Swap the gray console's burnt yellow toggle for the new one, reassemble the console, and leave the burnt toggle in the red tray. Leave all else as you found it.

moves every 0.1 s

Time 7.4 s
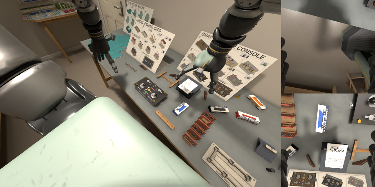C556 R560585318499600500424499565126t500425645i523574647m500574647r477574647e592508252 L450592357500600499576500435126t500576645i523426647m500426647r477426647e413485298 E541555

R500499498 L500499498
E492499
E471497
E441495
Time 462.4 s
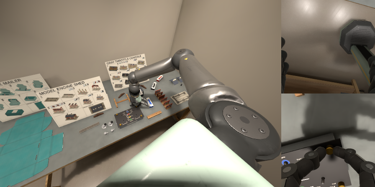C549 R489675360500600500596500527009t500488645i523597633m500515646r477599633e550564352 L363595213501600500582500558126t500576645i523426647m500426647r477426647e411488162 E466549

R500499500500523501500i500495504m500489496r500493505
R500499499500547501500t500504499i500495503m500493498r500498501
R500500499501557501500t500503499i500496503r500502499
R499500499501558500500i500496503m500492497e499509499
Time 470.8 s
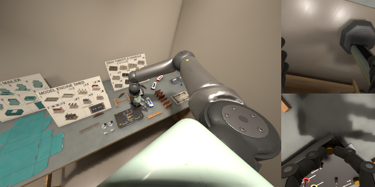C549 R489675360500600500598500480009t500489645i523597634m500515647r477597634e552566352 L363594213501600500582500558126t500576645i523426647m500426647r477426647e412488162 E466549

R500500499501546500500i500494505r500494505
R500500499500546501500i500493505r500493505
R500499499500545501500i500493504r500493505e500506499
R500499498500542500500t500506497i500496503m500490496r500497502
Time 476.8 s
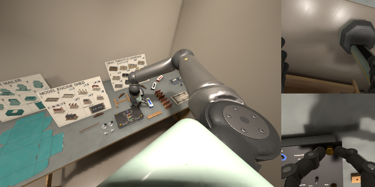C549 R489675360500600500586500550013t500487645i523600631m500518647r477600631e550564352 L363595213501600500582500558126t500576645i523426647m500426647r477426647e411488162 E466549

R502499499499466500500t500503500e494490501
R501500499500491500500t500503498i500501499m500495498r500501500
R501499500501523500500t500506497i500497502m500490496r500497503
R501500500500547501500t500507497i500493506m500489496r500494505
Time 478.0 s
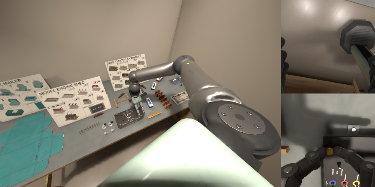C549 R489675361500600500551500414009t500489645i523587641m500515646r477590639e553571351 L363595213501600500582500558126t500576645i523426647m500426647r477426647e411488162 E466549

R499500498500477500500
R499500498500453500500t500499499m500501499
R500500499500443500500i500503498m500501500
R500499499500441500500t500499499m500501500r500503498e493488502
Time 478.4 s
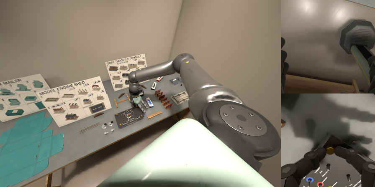C549 R489676361500600500594500466012t500488644i523593637m500518646r477590639e552569352 L363595213501600500582500558126t500576645i523426647m500426647r477426647e412488162 E466549

R501498499500443499500t500499500r500503498
R501499499500441499500t500500501i500509492m500502501r500513490
R501499499499442500500t500503501
R502499499499445500500
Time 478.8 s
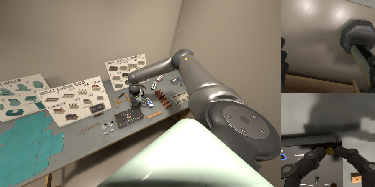C549 R489676360500600500591500542014t500487645i523597634m500519646r477598633e550564352 L363595213501600500582500558126t500576645i523426647m500426647r477426647e411488162 E466549

R502499499500466500500t500504500
R502500499500493500500t500502499i500505496m500496499
R501500500500523500500t500505497i500502498m500491497r500499500
R501500500500547500500t500507496i500498501m500487495r500496503e502507499
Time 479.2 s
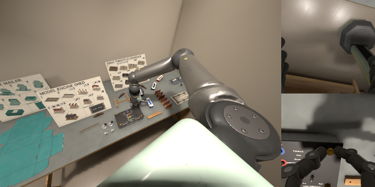C549 R489676360500600500589500546009t500489645i523599633m500516646r477599632e550563353 L363595213501600500582500558126t500576645i523426647m500426647r477426647e411488162 E466549

R501500500501557500500i500494504m500489496r500493506
R501499500501559501500t500508497i500494504r500494504
R501500500500559501500t500504499m500494499r500497502
R501500500500559501500i500502498m500495499r500499500
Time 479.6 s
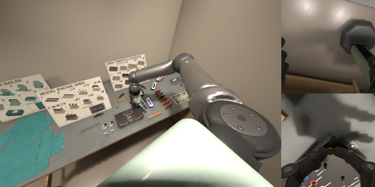C549 R489676361500600500592500460008t500490644i523587641m500516645r477591638e552568352 L363596213501600500582500558126t500576645i523426647m500426647r477426647e411488162 E466549

R501500499501559500500i500505496r500498501e501508499
R501500499500554500500i500507495
R500500499500533500500r500497502
R500501498500512500500
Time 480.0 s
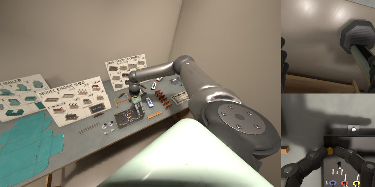C549 R489675361500600500550500413008t500490644i523590639m500515646r477589639e553571351 L363595213501600500582500558126t500576645i523426647m500426647r477426647e411488162 E466549

hold
hold
R499501499500500501500t500502499i500502499m500497499
R499501499500496501500t500501500i500499500m500500501r500501500
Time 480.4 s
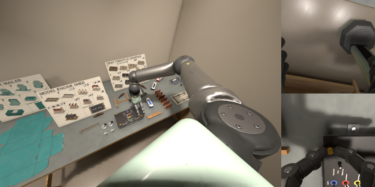C549 R489675361500600500550500413008t500490644i523591639m500516646r477588640e553571351 L363595213501600500582500558126t500576645i523426647m500426647r477426647e411488162 E466549

R499501499500475500500t500499500i500499500m500501500
R499500498500452500500
R500500498500442500500t500498500i500498502m500501500r500499500
R500500499500441499500i500499501e493487502
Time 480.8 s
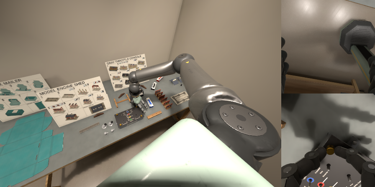C549 R489676361500600500589500455012t500488645i523590639m500518646r477589640e553569352 L363595213501600500582500558126t500576645i523426647m500426647r477426647e411488162 E466549

R501499499500441499500t500498500i500498502m500501500
R501498498499441500500t500500499i500513490r500515489
R501499498499441500500t500504499i500512490m500495499r500513490
R502499499500445499500t500507498i500508493m500490497r500505496
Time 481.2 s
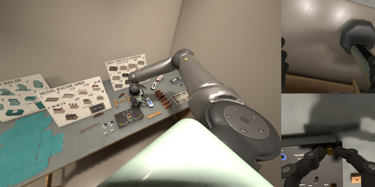C549 R489675360500600500586500550011t500488644i523598633m500517646r477599633e550564352 L363595213501600500582500558126t500576645i523426647m500426647r477426647e411488162 E466549

R502499499500467500500t500509497i500498501m500487496r500496503
R502500499500492500500i500494505m500490496r500495504
R501500500500523500500t500508497i500494505r500497502
R501500500500547500500t500505498i500493505m500495498e502508499
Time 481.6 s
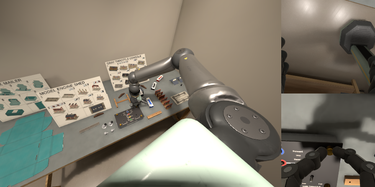C549 R489675360500600500589500545007t500490644i523593637m500514645r477590639e550563353 L363595213501600500582500558126t500576645i523426647m500426647r477426647e412488162 E466549

R501500500500557501500m500495499r500501499
R501500500501558501500r500504497
R501500500501559500500i500497501r500506496
R500501499500558500500e500509499
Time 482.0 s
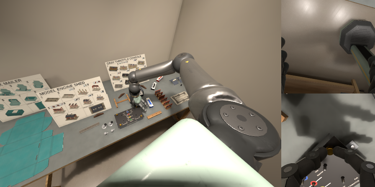C549 R489675361500600500591500459008t500490644i523588640m500515646r477590639e552568352 L363595213501600500582500558126t500576645i523426647m500426647r477426647e411488162 E466549

R500501499500559501500
R500500499500554501500t500503499i500501500m500495498
R500500499500533501500t500501500i500501500m500498500r500499501
R499501499500508500500t500499500m500501500r500497502
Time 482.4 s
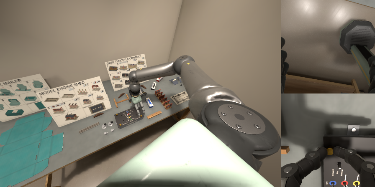C549 R489675361500600500551500414008t500490644i523589639m500515646r477593637e553571351 L363595213501600500582500558126t500576645i523426647m500426647r477426647e411488162 E466549

R498500498500477500500
R498500498500453500500t500499500m500501500
R499500499500443500500t500499500m500501500e493489502
R501499499500441500500t500498500m500501500
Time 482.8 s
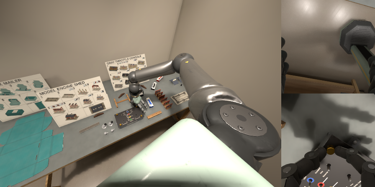C549 R489676361500600500594500466013t500488644i523588640m500518646r477590639e552569352 L363595213501600500582500558126t500576645i523426647m500426647r477426647e411488162 E466549

R501498499500441500500
R501499498500442500500t500501500i500514489r500512490
R502499498500442499500t500504500
R501499499500446499500e493488501
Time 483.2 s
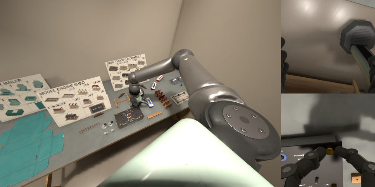C549 R489675360500600500586500550013t500488645i523599632m500518646r477600632e550564352 L363595213501600500582500558126t500576645i523426647m500426647r477426647e411488162 E466549

R501499499499466500500t500500499m500499500
R502500499499492500500t500502498i500500501m500494498r500500501
R502500500500523500500t500505497i500498502m500489496r500495504
R501500500501547500500t500507497i500494505m500488496r500494505
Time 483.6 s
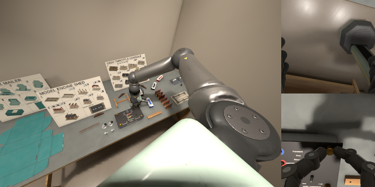C549 R489675360500600500589500546008t500489644i523601631m500515645r477600632e550563353 L363595213501600500582500558126t500576645i523426647m500426647r477426647e412488162 E466549

R500499500501557501500i500494505r500494505
R500500500501559501500t500503499i500494505m500496499r500494505e502510499
R500501500500558501500i500494505r500493505
R500501499500558501500i500493505r500493505
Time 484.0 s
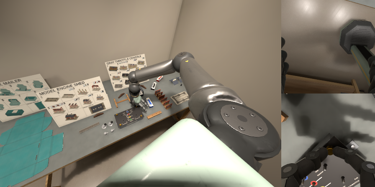C549 R489675361500600500592500460007t500491643i523594637m500515645r477592637e552567352 L363595213501600500582500558126t500576645i523426647m500426647r477426647e411488162 E466549

R500501499500559501500i500496503r500496503
R500501499500554501500t500501500i500499500m500496499r500498501
R500500499500534500500i500502499m500499500r500501499
R499500499500508500500t500499500i500503498m500501500r500502498
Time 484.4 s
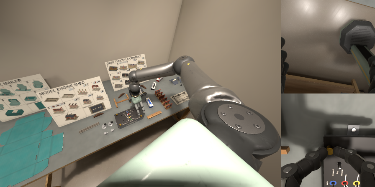C549 R489675362500600500550500414008t500490643i523592637m500515646r477590639e553571351 L363595213501600500582500558126t500576645i523426647m500426647r477426647e411488162 E466549

R498501498500477500500e495495501
R498501498500452500500t500499500m500501500
R499500498500442500500t500499500i500502499
R500499498500441500500i500502499
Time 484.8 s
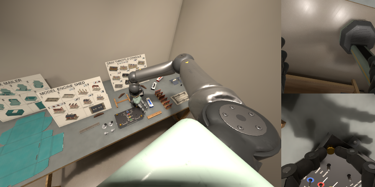C549 R489676361500600500594500466012t500489644i523593638m500518646r477592637e552569352 L363596213501600500582500558126t500576645i523426647m500426647r477426647e411488162 E466549

R501499499500442500500i500502498e494488502
R501499499500442499500t500499502i500509492m500502501r500511492
R502499499500441499500t500497501
R502499498499446499500t500501500i500510492m500496499r500508494
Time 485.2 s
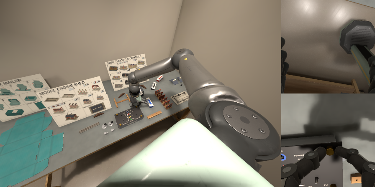C549 R489675360500600500586500550015t500487645i523596635m500519647r477601631e550564352 L363595213501600500582500558126t500576645i523426647m500426647r477426647e412488162 E466549

R502499499499467500500t500505498i500504497m500490497r500499501
R502499499500491500500t500508497i500498501m500486496r500494505
R501499500500523500500i500494505m500490496r500493505
R500500500500548501500t500507497i500493505m500492497r500493506
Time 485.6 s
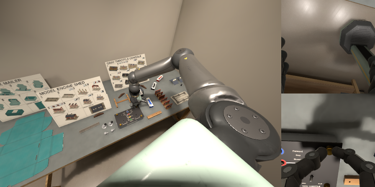C549 R489675360500600500584500555006t500490644i523596635m500513645r477597634e550563353 L363595213501600500582500558126t500576645i523426647m500426647r477426647e412488162 E466549

R500501500501557501500t500504499i500493505m500496499r500494504e503509499
R500501499501559501500t500502500i500498501r500494504
R500501499500559501500i500503498r500497502
R500501499500559501500r500498501
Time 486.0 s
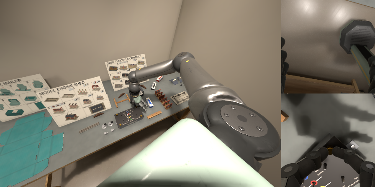C549 R489675361500600500592500460005t500491644i523589640m500514645r477590639e552567352 L363595213501600500582500558126t500576645i523426647m500426647r477426647e411488162 E466549

R500502499500559500500i500506496r500498501
R500502499500555501500i500504497e500509499
R499501499500534501500
R499501499500513500500
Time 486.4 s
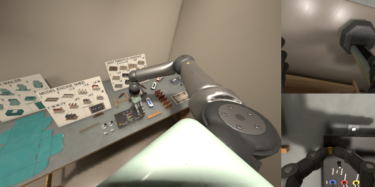C549 R489675362500600500550500414005t500491644i523593637m500514645r477588640e553570352 L363595213501600500582500558126t500576645i523426647m500426647r477426647e411488162 E466549

R499502499
Rr500501500
Ri500501499m500496499
Rt500501500i500501500m500499500r500499500
R499502499500496501500t500499500m500501500r500499500
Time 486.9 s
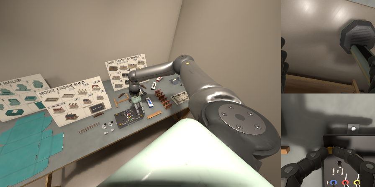C549 R489675362500600500550500414005t500491644i523592638m500514645r477588640e553570352 L363595213501600500582500558126t500576645i523426647m500426647r477426647e411488162 E466549

R499502499500475501500i500501499r500499500
R499502499500453500500t500498500m500501500
R500501498500443499500t500498500i500499501m500501500
R501501499500441500500t500497500m500502500
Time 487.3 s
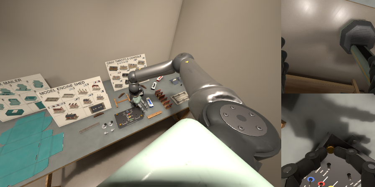C549 R489675361500600500594500465010t500489644i523593637m500517645r477588640e552568352 L363595213501600500582500558126t500576645i523426647m500426647r477426647e412488162 E466549

R501501499500441500500i500499501e493488502
R501500499500442500500t500498501i500510492m500503501r500515489
R501499498499442499500t500502500i500509492m500497500r500514490
R502498498500445499500t500505498i500505496m500492498r500507495
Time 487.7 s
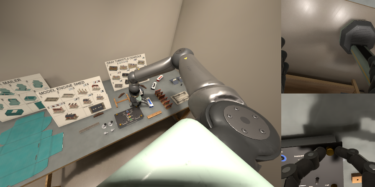C549 R489675360500600500591500541014t500488644i523598633m500519646r477598633e549563352 L363594213501600500582500558126t500576645i523426647m500426647r477426647e412488162 E466549

R502499499500465500500t500508497i500497502m500488496r500494505
R502499499500492500500i500495504r500494505
R501500500500523501500t500505499i500494504m500496499r500494505
R500501500500547501500t500504499m500498500r500498502
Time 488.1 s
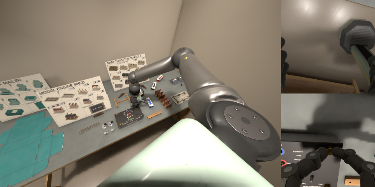C549 R489675361499600500589500546005t500491643i523593637m500514644r477593637e550562353 L363594213501600500582500558126t500576645i523426647m500426647r477426647e412488162 E466549

R501501500500557501500
R501501500500559500500t500502500i500497502m500497500r500502499e501509499
R501501500500560500500i500497502
R501501499500559501500
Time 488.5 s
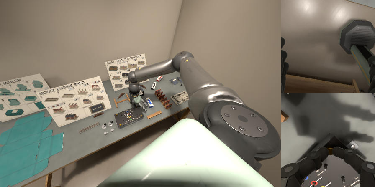C549 R489675361500600500596500471005t500492644i523590639m500514645r477593637e551567352 L363595213501600500582500558126t500576645i523426647m500426647r477426647e412488162 E466549

R501502499501559501500m500496499
R500502499500555501500t500501499m500497499
R500502499500534501500t500501500i500501500m500499500
R499502499500509500500t500499500m500501500r500499501
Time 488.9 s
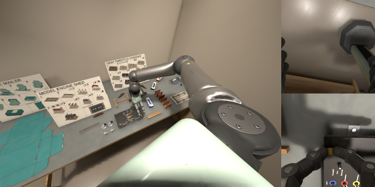C549 R489675362500600500551500414005t500491644i523590639m500514645r477594636e553571352 L363595213501600500582500558126t500576645i523426647m500426647r477426647e411488162 E466549

R498501498500478500500
R498501498500454500500t500499500i500500499m500502500e492491502
R499501498500444500500t500499500i500499500
R500501498500441499500t500498500m500502501
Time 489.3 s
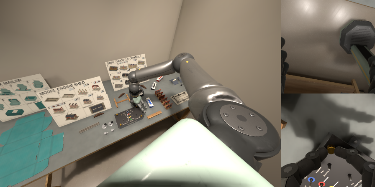C549 R489675361500600500594500465010t500490644i523587641m500517645r477593637e552568352 L363595213501600500582500558126t500576645i523426647m500426647r477426647e411488162 E466549

R501500498500441499500i500499500
R501499499499441500500i500517487m500502501r500510492
R502499499499441500500t500503499i500517488m500496499r500508493
R502499499500446500500t500507498i500512491m500491497r500504497e495489501
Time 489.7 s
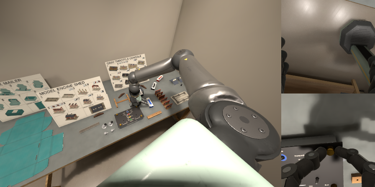C549 R489676360500600500591500541012t500489644i523595636m500518646r477598633e550564352 L363595213501600500582500558126t500576645i523426647m500426647r477426647e411488162 E466549

R502499499500466500500t500508497i500499500m500489496r500497503
R502499499500493500500i500494505m500491497r500494504
R502500499500523500500t500504499i500494505m500498500
R501501500500547500500i500493504r500497502
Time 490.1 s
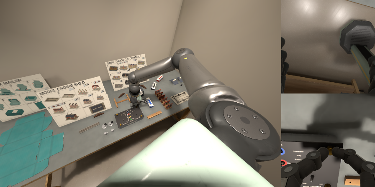C549 R489675361500600500589500546004t500492643i523593637m500514644r477592637e550563353 L363595213501600500582500558126t500576645i523426647m500426647r477426647e412488162 E466549

R501501500500557500500i500499500m500498500r500496502
R501501500500560501500r500496502e503510499
R501502500500560501500t500503499i500499501
R501502499500559500500i500497502m500497499
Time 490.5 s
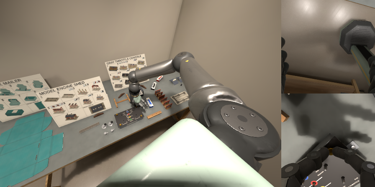C549 R489675361500600500592500461004t500493643i523591638m500514645r477588640e552567352 L363595213501600500582500558126t500576645i523426647m500426647r477426647e411488162 E466549

R501502499500560500500
R501502499501555501500m500496499r500501500
R501502499501534501500t500502500
R501502500500513500500
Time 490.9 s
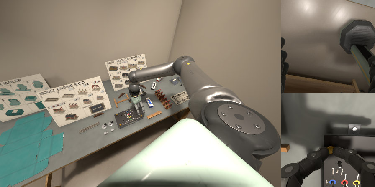C549 R489675362500600500551501414005t500493643i523588640m500515645r477589639e554571352 L363595213501600500582500558126t500576645i523426647m500426647r477426647e411488162 E466549

hold
R501502499500501500500
hold
Rt500501499m500497499
Rt500501500m500499500
Rt500499500m500501500
hold
Rt500499500m500501500
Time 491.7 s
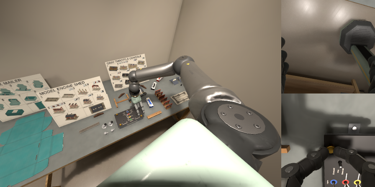C549 R489675362500600500551500414006t500492644i523588640m500516645r477589640e553571352 L363595213501600500582500558126t500576645i523426647m500426647r477426647e411488162 E466549

Rt500498500m500501500
Rt500496500m500504500
Rt500490501i500505497m500507501r500504497
Rt500485501i500509494m500509502r500509494
Rt500485501i500511492m500506502r500511492
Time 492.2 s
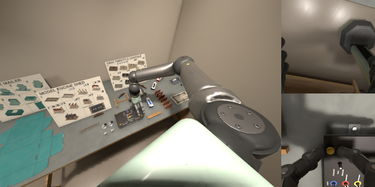C549 R489676361500600500550500414023t500482644i523594636m500523646r477595636e553572351 L363595213501600500582500558126t500576645i523426647m500426647r477426647e412488162 E466549

Rt500493501i500509493m500502501r500509493
Ri500506495m500499500r500505496
Rt500501500i500504496m500498500r500504496
Rm500498500
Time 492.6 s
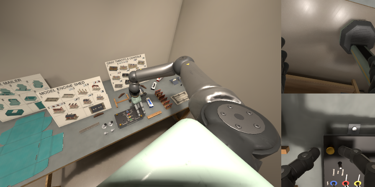C549 R489676361500600500550500414028t500478645i523601630m500523646r477601631e553572351 L363595213501600500582500558126t500576645i523426647m500426647r477426647e412488162 E466549

Rm500498500r500502498
R500497500m500497500
R500486499
R498475495500501500500t500497500i500501500m500501500e500486502
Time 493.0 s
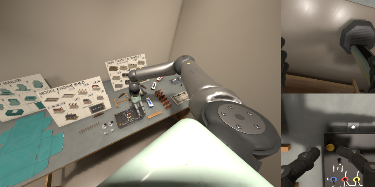C549 R489672361500600500550500413025t500478645i523602629m500521646r477603629e554571351 L363595213501600500582500558126t500576645i523426647m500426647r477426647e412488162 E466549

R488477482500503500500
R477487468500504500500
R471494460500505500500e470497502
R470498460500506500500e466495501
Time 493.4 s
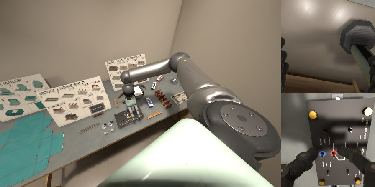C549 R478666347500600500544500410030t500475645i523603629m500523646r477603629e547567352 L363595213501600500582500558126t500576645i523426647m500426647r477426647e411488162 E466549

R476499467500505500500e470500499
R483500475500503500500e480501499
R493500487
hold
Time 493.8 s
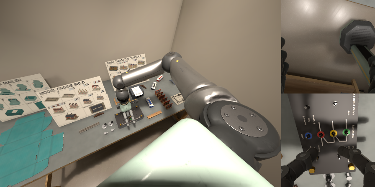C549 R472666339500600500540500408030t500475645i523603629m500523646r477603629e538567352 L363595213501600500582500558126t500576645i523426647m500426647r477426647e412488162 E466549

hold
hold
hold
hold
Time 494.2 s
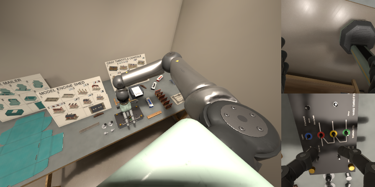C549 R472666339500600500541500409030t500475645i523603629m500523646r477603629e538567352 L363595213501600500582500558126t500576645i523426647m500426647r477426647e412488162 E466549

R490499489
R478499478e472493497
R469499469500499500500e460492494
R464499465500498500500
